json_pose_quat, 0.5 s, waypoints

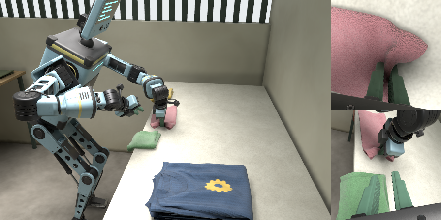R 456 -275 979, 39 75 -54, 81 0 58, 20. L 543 -83 818, 2 24 -97, 0 -97 -24, 9. Base. Camera 729 -1481 1540, -11 90 -41, 99 12 0
{"right": {"position": [0.456, -0.275, 0.979], "rotation": [0.078, -0.526, -0.704, -0.471], "gripper": 0.020}, "left": {"position": [0.543, -0.083, 0.818], "rotation": [0.119, -0.993, 0.002, -0.012], "gripper": 0.009}, "base": [0.000, 0.000, 0.000]}

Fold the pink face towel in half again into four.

{"left": {"position": [0.543, -0.078, 0.831], "rotation": [0.081, -0.997, 0.006, -0.009], "gripper": 0.004}}
